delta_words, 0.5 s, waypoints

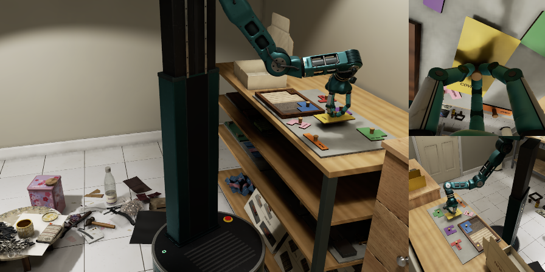R 513 612 1510, 0 100 0, 12 0 -99, 8, tips 0 -13 152, 10 6 152, -11 6 152. Base. Camera 675, 0 42 91, 100 1 0

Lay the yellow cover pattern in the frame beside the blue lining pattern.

R left 22 up 20 away 44 close 8t500513493i484490490m517489489 B501500500
